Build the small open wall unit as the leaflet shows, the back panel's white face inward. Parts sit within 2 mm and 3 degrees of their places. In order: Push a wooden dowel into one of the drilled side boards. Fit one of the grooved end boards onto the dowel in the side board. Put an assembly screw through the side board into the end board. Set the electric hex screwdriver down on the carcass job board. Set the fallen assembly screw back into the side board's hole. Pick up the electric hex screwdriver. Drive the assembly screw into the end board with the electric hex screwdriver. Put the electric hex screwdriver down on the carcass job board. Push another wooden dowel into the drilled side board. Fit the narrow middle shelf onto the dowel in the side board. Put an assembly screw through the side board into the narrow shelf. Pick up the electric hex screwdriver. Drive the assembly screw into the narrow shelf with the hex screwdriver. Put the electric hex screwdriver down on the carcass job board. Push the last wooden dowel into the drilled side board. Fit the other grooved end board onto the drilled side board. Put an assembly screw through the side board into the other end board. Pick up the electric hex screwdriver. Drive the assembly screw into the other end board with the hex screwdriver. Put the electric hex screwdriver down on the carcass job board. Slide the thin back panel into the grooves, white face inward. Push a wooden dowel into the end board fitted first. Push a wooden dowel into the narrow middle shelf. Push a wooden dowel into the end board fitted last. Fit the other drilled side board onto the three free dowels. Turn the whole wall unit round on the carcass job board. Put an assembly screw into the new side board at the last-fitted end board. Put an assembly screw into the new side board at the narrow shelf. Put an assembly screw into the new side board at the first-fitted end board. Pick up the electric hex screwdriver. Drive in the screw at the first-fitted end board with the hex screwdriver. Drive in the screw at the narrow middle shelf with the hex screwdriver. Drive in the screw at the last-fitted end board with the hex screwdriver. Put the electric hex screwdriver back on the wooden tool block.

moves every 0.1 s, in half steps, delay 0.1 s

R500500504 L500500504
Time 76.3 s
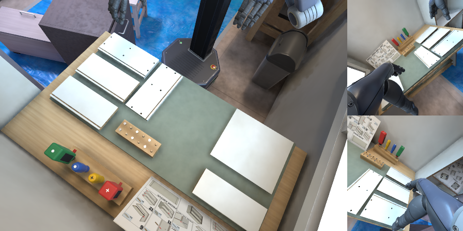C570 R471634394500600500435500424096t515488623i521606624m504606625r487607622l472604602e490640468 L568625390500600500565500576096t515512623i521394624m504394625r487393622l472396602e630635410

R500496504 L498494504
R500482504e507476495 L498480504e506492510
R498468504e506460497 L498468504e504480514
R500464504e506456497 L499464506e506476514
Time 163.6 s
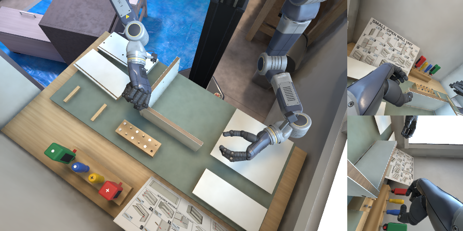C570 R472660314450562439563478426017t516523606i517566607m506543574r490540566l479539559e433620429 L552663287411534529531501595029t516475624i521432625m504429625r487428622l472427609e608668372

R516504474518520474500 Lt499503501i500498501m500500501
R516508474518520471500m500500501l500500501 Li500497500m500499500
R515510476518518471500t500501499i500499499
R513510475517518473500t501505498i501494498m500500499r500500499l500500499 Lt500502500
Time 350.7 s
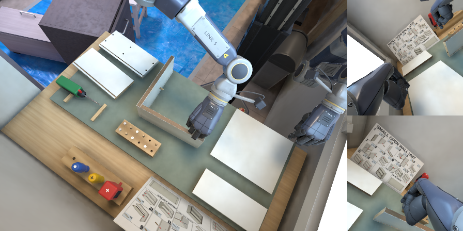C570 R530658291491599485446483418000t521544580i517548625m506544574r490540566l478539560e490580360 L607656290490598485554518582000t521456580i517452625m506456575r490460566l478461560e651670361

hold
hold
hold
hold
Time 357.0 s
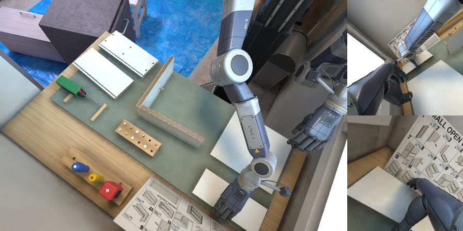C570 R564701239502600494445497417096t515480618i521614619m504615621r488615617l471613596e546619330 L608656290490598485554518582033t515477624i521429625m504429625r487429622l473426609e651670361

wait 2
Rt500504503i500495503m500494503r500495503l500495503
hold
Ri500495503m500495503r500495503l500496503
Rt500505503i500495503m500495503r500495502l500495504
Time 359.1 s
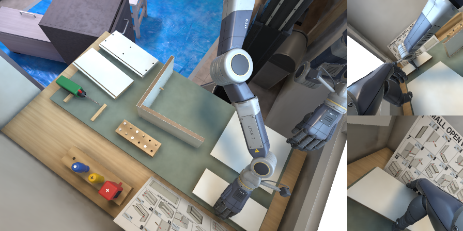C570 R564700238503600494445496417096t515486622i521607624m504604626r488604622l473597606e545619329 L605653291487598483558521579033t515477624i521429625m504429625r487429622l473426609e651670360

R500496504 L458458516486530513500
R500488504 L455456517486530513500
R499470506501502498500 L453456516486532513500
R495448509503504495500e465464497 L455456517485532515500
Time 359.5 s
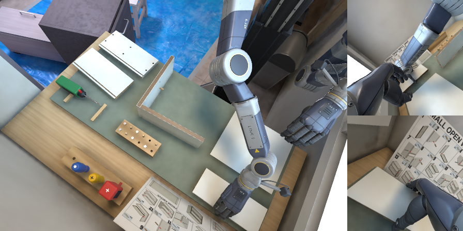C570 R564700239503600494445497417096t515486622i521606624m504604626r488604622l473597606e545618329 L597645293475594479570533564033t515477624i521429625m504429625r487429622l473426609e650670355

R493426517503508490500e450452496 L455456517485532515500
R492412523504510484500t501515501i500495501m500494500r500498500l500499500e437448503 L453456516486532513500
R490400524505512482500t501510500i500497500m500494499e441448505 L453456516487530516500
R490418519506510485500t500483497i500511497m500497499r500497499l500495502e459460505 L462466512489524512500
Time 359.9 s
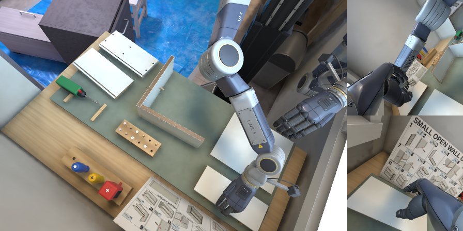C570 R563682242512599496439504421059t515518627i521588629m504594626r488600622l473595607e530605329 L584634296458588476579548537033t515477624i521429625m504429625r487429622l473426609e650668345

R496458512m500496499r500497499l499494502 L483484507495512506500
Rt500484498m500495500r500496500l499494501
Rt500498499m500495500r500495500l499497500
Rm500495500r500495500l499501499 L501498503500500500500
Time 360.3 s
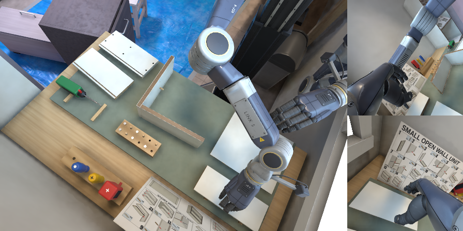C570 R562674244516599498437509423076t515501625i521594627m504589625r488596622l473584611e527603330 L581631297453585477580553529033t515477624i521429625m504429625r487429622l473426609e650668343

Ri500506498m500495500r500495500l499503498
Rt500503500i500509498m500495500r500495500l499503498
Rm500495500r500495500l499503498
Rt500503500m500495500r500495500l499507498
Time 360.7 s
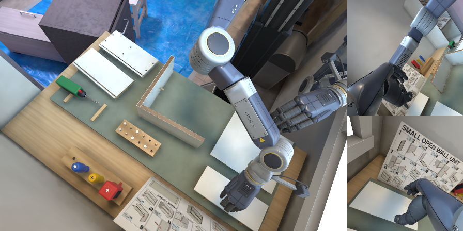C570 R562674244516599498437509423072t515504625i520599626m504582625r488589622l473582611e527603330 L581631297453585477580552529033t515477624i521429625m504429625r487429622l473426609e650668343

Rt500503500m500495500r500495500l499508498 L501500503
Rt500503500m500495500r500495500
Rt500503500m500495500r500495500
Rt500503500m500495500r500495500
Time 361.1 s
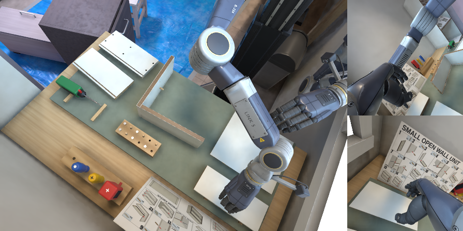C570 R562674244516599498437509423067t515507625i521602626m504577625r488583622l472589609e527603330 L581631297453585477580552529033t515477624i521429625m504429625r487429622l473426609e650668343

Rt500503500m500495500r500495500
Rt500503500m500495500r500495500
Rt500503500m500495500r500495500
Rt500503500m500495500r500495500
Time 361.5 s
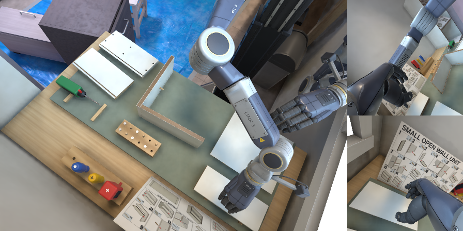C570 R562674244516599498437509423060t515511625i521602626m504570625r488576622l472590609e527603330 L581631297453585477580552529033t515477624i521429625m504429625r487429622l473426609e650668343

Rt500503500m500495500r500495500
Rt500503500m500495500r500495500
Rt500504500m500495500r500495500
Rm500495500r500495500
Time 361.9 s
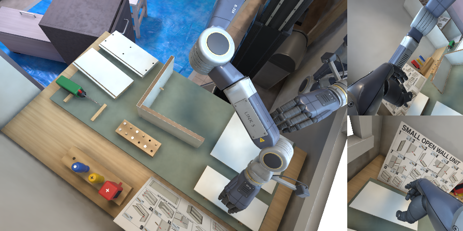C570 R562674244516599498437509423053t515515625i521602626m504563625r488570622l472590609e527603330 L581631297453585477580552529033t515477624i521429625m504429625r487429622l473426609e650668343

Rt500504500m500495500r500495500
Rt500504500m500495500r500495500
Rt500504500m500495500r500495500
Rt500505500m500494500r500495500
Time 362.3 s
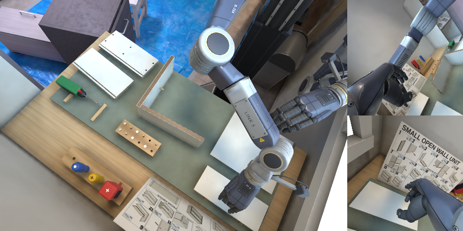C570 R562674244516599498437509423045t515519625i521602626m504557626r488563622l472590609e527603330 L581631297453585477580552529033t515477624i521429625m504429625r487429622l473426609e650668343

Rt500505500m500494500r500495500
Rt499505499r500495500
Rt499505499r500495500
Rt500504500r500495500
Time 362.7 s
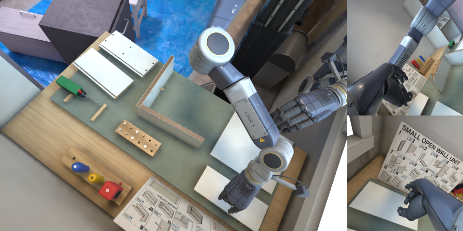C570 R562674244516599498437509423036t515525624i521602626m504550626r488557622l472590609e527603330 L581631297453585477580552529033t515477624i521429625m504429625r487429622l473426609e650668343

Rr500495500
Rt500503500
Rt500487500i500482501m500519501r499517501l501488501 L503500504
Rt500478500i500485500m500532501r499532501l501499500 L513504505
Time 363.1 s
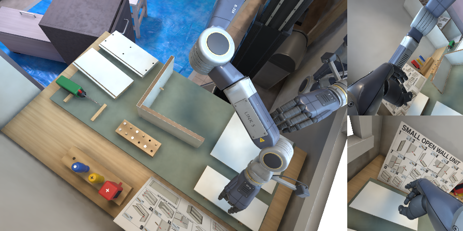C570 R562674244516599498437509423033t515529624i521601626m504551626r488552622l472590609e527603330 L581631297453585477580552529033t515477624i521429625m504429625r487429622l473426609e650668343

R501502503499500502500t500472500i501498499m500535500r499534500l500509497 L527510505
R504514502498498504500t500473499i500514499m500532499r500532499l498519494 L539516507
R507530499498494508500t500475495i500523495m500527497r501527497l500516493 L544518507
R514552496495490513500t500480493i500519493m500523495r501525494l500515491 L537516506
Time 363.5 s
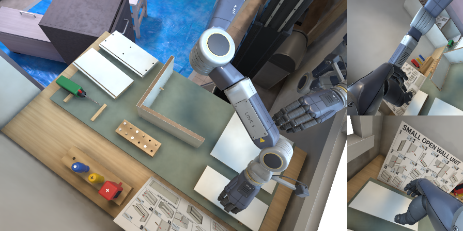C570 R563677244514599498438507422088t515495625i521600626m504594626r487595623l471598606e529605330 L587634298452585477580553529033t515477624i521429625m504429625r487429622l473426609e650669352

R517566493493488517500i500511494m500516494 L527512505
R514560494494490515500i500507496m500509496l500506495
R509542496496494512500i500504497l500503498
R504520500i500504497m500501500
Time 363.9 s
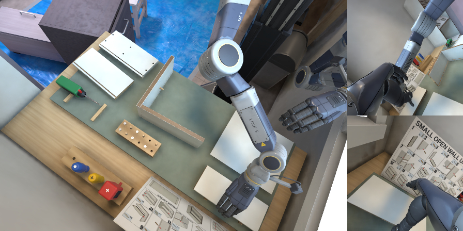C570 R566690242504600495444498417096t515480618i521611622m504614620r488615617l472611598e538612329 L592636298452585477580553529033t515477624i521429625m504429625r487429622l473426609e650669356

R501504503499498502500i501504497
R498498504i501504497
Ri500504497
Ri500504497
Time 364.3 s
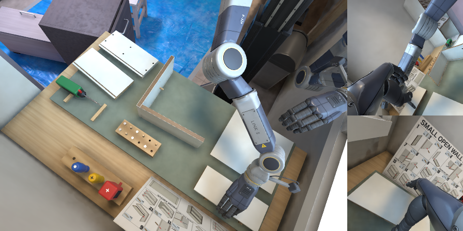C570 R566691242502600494445496417096t515479618i521611622m504615620r488615617l472612597e538613329 L592636298453585477580552529033t515477624i521429625m504429625r487429622l473426609e650669356

Ri500504497
Ri500504497
Ri500504497
Ri500504497
Ri501504497
Ri501504497
Ri500504497
R499502502i500504497
R499514502i500504497e512504499
R498526504i500504497
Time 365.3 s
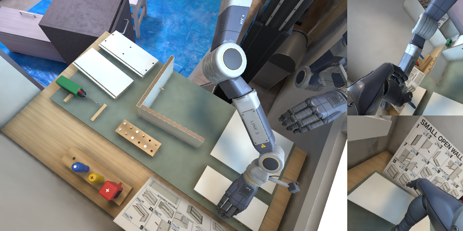C570 R566693241502600494445496416096t515479618i521611622m504615620r488615617l472612597e539613329 L592636298453585477580552529033t515477624i521429625m504429625r487429622l473426609e650669356

R498534504i500504497
R498536504i500504497
R498528504i501503497
R498516504
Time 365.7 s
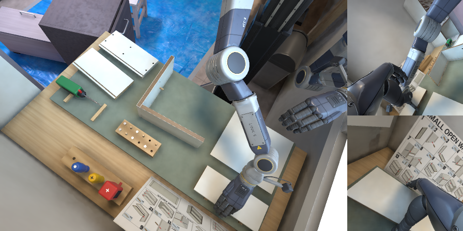C570 R565700242502600495445497417096t515479618i521612621m504615620r488615617l472612597e543617330 L592636298453585477580552529033t515477624i521429625m504429625r487429622l473426609e650669356

R501504503
Ri500502499
hold
hold
Rt500501501i500498501m500498501r500497501l500499501
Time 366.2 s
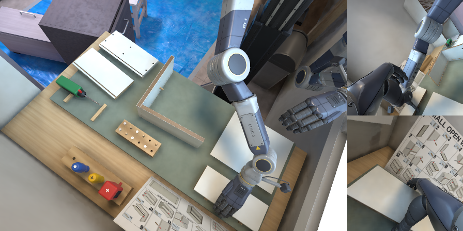C570 R565701241502600494445496417096t515479618i521615619m504615620r488615617l472612597e543618330 L592636298453585477580552529033t515477624i521429625m504429625r487429622l473426609e650669356

Rt500504503i500494503m500495503r500494503l500496503
Ri500494503l500493505
Rt500506503i500495503m500495503r500496503l500491506
Rt500506503i500496502m500495502r500496502
Rt500505502i500496502m500495501r500495501
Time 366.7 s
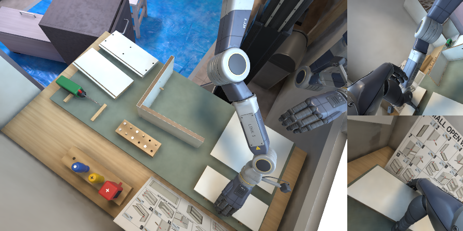C570 R565701241502600494445496417096t515484621i521609623m504609624r488609621l472604603e543618330 L592636298453585477580552529033t515477624i521429625m504429625r487429622l473426609e650669356

Rt500500499i499500500m500495501r500495501l501497502
Rm500501500r500494500l501496502
Rt500510503i500496501m500501500r500499500l500501500
Rt500520506i500491503m500497501r500497501
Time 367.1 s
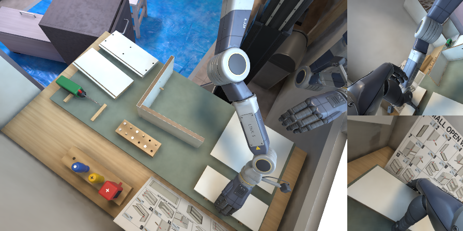C570 R565701241502600494445496417096t515484621i520608623m504606625r488604621l472599605e543618330 L592636298453585477580552529033t515477624i521429625m504429625r487429622l473426609e650669356

Rt501530506i500486504m500493501r500496501
Rr500494501
Rt501528505
R497502501i500485504r500493502
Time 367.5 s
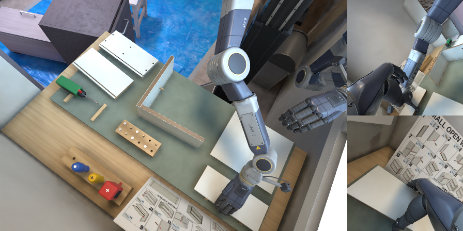C570 R566701242502600495445497416096t515487623i521608623m504606625r488605621l472600605e543618330 L592636299453585477580553529033t515477624i521429625m504429625r487429622l473426609e650669356

hold
hold
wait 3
R499500502t500527505r501494501
R499496502
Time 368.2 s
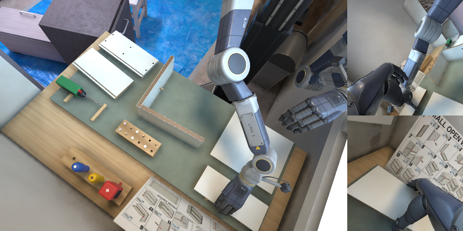C570 R566701242502600495445497416096t515487623i521607623m504606625r488605621l472600604e543618330 L592636298453585477580553529033t515477624i521429625m504429625r487429622l473426609e650669356

R499490502
R498482504
R498470504498502499500
R496456507500504496500
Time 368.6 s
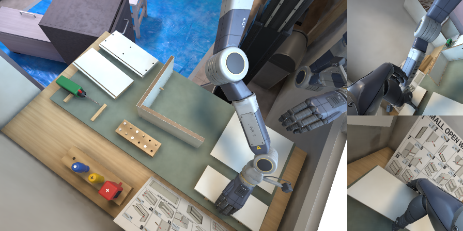C570 R566698242502600495445497417096t515489623i521606624m504605625r488605621l472600604e542617329 L592636298453585477580552529033t515477624i521429625m504429625r487429622l473426609e650669356

R495446513502506492500t501531504i500484504m500490501r500496501l500499500e465466497
R494436515504508488500t501516500i500491502m500492500r499498500l500496502e460460499
R491430518505510487500t500510499i500494501e458460503
R492432516505508487500t499478496i500508497m500498499r500498499l500496502
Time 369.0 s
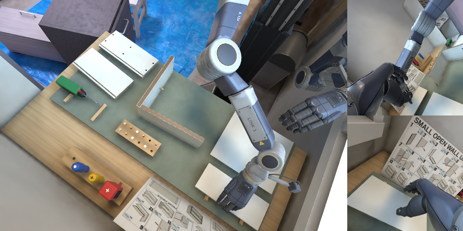C570 R564684244510599496440503420053t516522627i521587628m504593626r487598622l472596606e531607329 L592636298453585477580552529033t515477624i521429625m504429625r487429622l473426609e650669356

R496460512t499477497m500496500r500497499l500496502
R499488506501502498500t500484498i500507498m500495500r500497499l500496502
Rt500499499i500498499m500495500r500495500l500496501
Rt500503500m500495500r500495500l500496501
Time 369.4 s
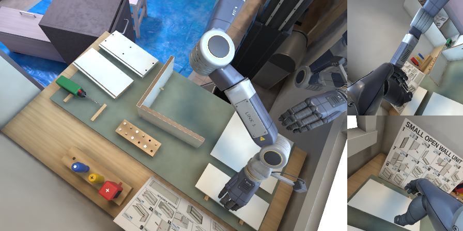C570 R564679246513599497438506422075t515502625i521595626m504588625r488594621l472590609e528605330 L592636298453585477580552529033t515477624i521429625m504429625r487429622l473426609e650669356

Rt500503500i500496500m500495500r500494500l500496500
Rt500504500i500495500m500495500r500495500l500499499
Ri500495500m500495500r500495500l499501499
Rt500503500i500496500m500495500r500495500l499503498
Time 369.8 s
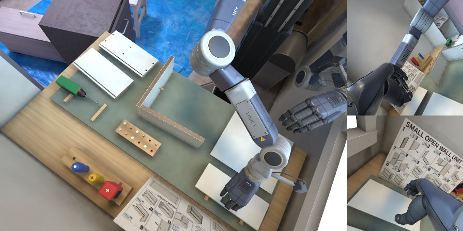C570 R564679246513599497438506422065t515506625i521589625m504583626r488588621l474583611e528605330 L592636298453585477580552529033t515477624i521429625m504429625r487429622l473426609e650669356

Rt500503500i500495500m500495500r500495500l499503498
Rt500504500i500495500m500495500r500495500l499503498
Rt500504500i500495500m500495500r500495500l499508498
Rt500504500i500495500m500495500r500495500
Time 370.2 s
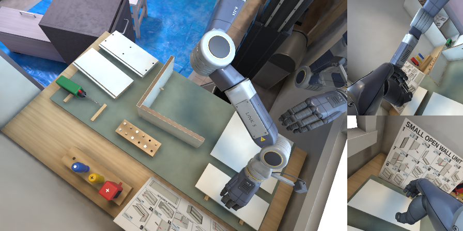C570 R564679246513599497438506422054t515510625i521582625m504576626r488581621l473584611e528605330 L592636298453585477580552529033t515477624i521429625m504429625r487429622l473426609e650669356

Rt500504500i500495500m500495500r500495500
Rt500504500i500495500m500494500r500495500
Rt500504500i500495500m500494500r500495500
Rt500505500i500495500m500494500r500495500
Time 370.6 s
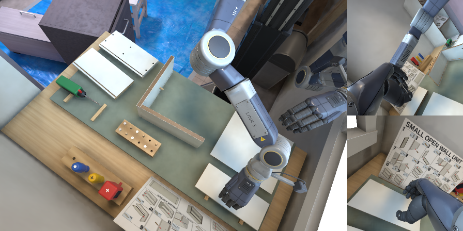C570 R564679246513599497438506422042t515515625i521576625m504568626r488574621l472590609e528605330 L592636298453585477580552529033t515477624i521429625m504429625r487429622l473426609e650669356

Rt500504500i500495500m500494500r500495500
Rt500505500i500495500m500494500r500495500
Rt500505500i500495500m500494500r500495500
Rt500505500i500495500m500494500r500495500
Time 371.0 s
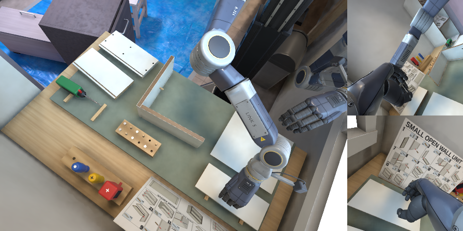C570 R564679246513599497438506422030t515521625i521570625m504561626r488568621l472590609e528605330 L592636298453585477580552529033t515477624i521429625m504429625r487429622l473426609e650669356

Rt500505500i500495500m500494500r500495500
Rt500505500i500495500m500494500r500495500
Rt500505500i500495500m500494500r500495500
Rt500505500i500495500m500495500r500495500
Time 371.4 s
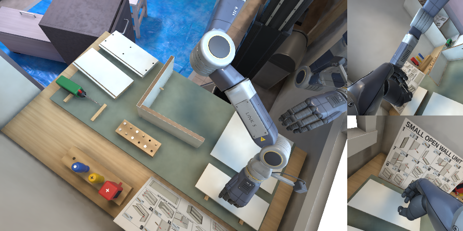C570 R564679246513599497438506422017t515527625i521563626m504553626r488562622l472590609e528605330 L592636298453585477580552529033t515477624i521429625m504429625r487429622l473426609e650669356

Rt500505500i500494500r500495500
Rt500505500i500494500r500495500
Rt499505500i500494500r500495500
Rt499505500i500494500r500495500
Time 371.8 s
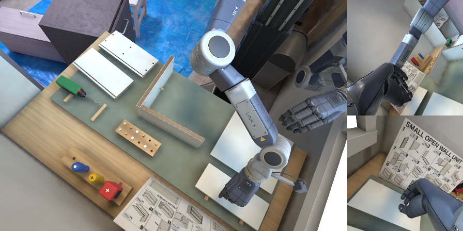C570 R564679246513599497438506422007t516532625i521557626m504550626r488556622l472590609e528605330 L592636298453585477580552529033t515477624i521429625m504429625r487429622l473426609e650669356

R501502503t500499500i500505500m500512500r500506500l500482502
R504514500496498503500t500489500i500516500m500518500r499517500l501483500
R508528497494494503500t500480500i500523500m500527500r499520500l500499499
R514542496491492504500t500475500i500526500m500525500r500522500l500514498
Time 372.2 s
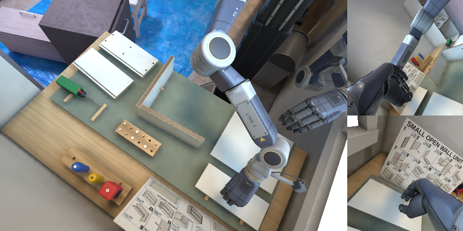C570 R565682245512599495440504420030t515524625i521569626m504569626r487569622l472576610e530607330 L592636298453585477580552529033t515477624i521429625m504429625r487429622l473426609e650669356

R514550496488494505500t500474499i500526499m500525499r501524500l500517498
R511540497491494504500t500474499i500523500m500526500r501525501l501516495
R507522499495496502500t500475495i500525495m500526497r500529496l500517492
R502508501t500480493i500519493m500521494l499518489
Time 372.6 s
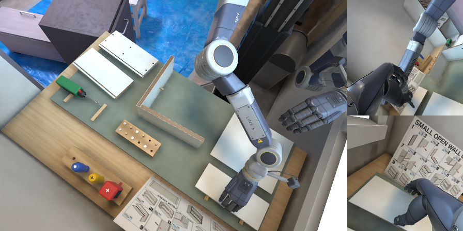C570 R567691243510599490443497418096t515491624i521604625m504603626r488601622l473600605e533612330 L592636298453585477580552529033t515477624i521429625m504429625r487429622l473426609e650669356

Ri500511494r500514495
hold
hold
Ri501504497
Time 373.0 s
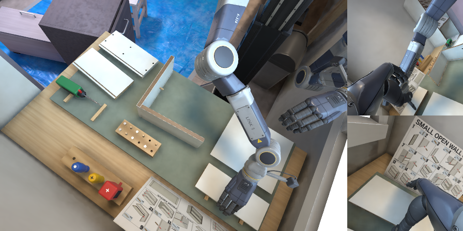C570 R567691243510599490443497418096t515479618i521611622m504615620r488615617l471612596e533613330 L592636298453585477580552529033t515477624i521429625m504429625r487429622l473426609e650669356

Ri501504497
Ri500504497
Ri500504497
Ri500504497
Ri500504497
Ri500504497
Ri500504497
Ri501504497
Ri501503497
hold
Ri500502498
R499502502
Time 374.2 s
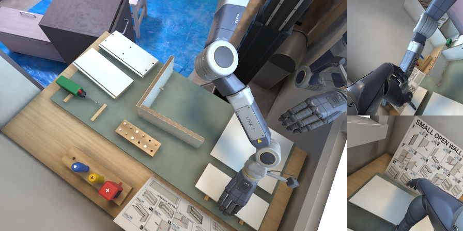C570 R567691243510599490443497418096t515479618i521613620m504615620r488615617l471612596e533613330 L592636298453585477580552529033t515477624i521429625m504429625r487429622l473426609e650669356

R498512504499500502500
R498524504e511510501
R498534504e516514499
R500536504
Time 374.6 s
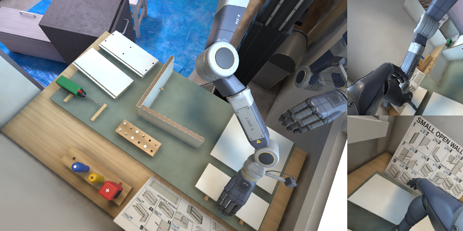C570 R567695243509599489443496418096t515479618i521615619m504615620r488615617l471612596e535615330 L592636298453585477580552529033t515477624i521429625m504429625r487429622l473426609e650669356

R501528503
R499516502
hold
hold
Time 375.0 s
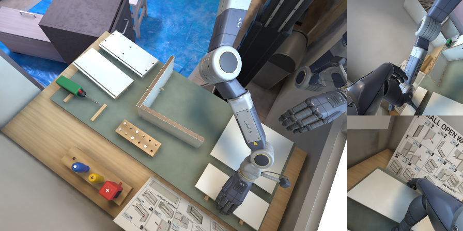C570 R567701243509599489443496418096t515479618i521615619m504615620r488615617l471612596e537617330 L592636298453585477580552529033t515477624i521429625m504429625r487429622l473426609e650670356

Ri500498501r500498501l501498502
Rt500504503i500494504m500495503r500494503l501494505
hold
Ri500492504m500495503r500495503l500496503
